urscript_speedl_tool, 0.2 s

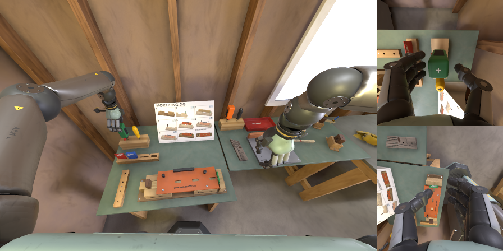R 290 439 241, 1 100 0, 28 0 -96, 30, tips 0 -25 145, 23 23 146, 0 23 146, -23 23 146. L -433 575 531, -14 99 0, -2 0 100, 60, tips 0 40 145, 23 -38 147, 0 -38 147, -23 -38 147. Base. Camera 1649, 0 74 68, 100 0 0

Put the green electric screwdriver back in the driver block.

speedl(in_tool([0.000, 0.000, 0.000, 0.00, 0.00, 0.00]), a=5) # right
rq_move(195) # right
set_thumb([0.000, 0.000, 0.000]) # right
set_index([0.000, 0.000, 0.000]) # right
set_middle([0.000, 0.000, 0.000]) # right
set_ring([0.000, 0.000, 0.000]) # right
speedl(in_tool([0.040, -0.022, -0.149, 0.00, 0.00, 0.00]), a=5) # left
rq_move(134) # left
set_thumb([0.000, 0.000, 0.000]) # left
set_index([0.000, 0.000, 0.000]) # left
set_middle([0.000, 0.000, 0.000]) # left
set_ring([0.000, 0.000, 0.000]) # left
set_base([0.000, 0.000, 0.00])
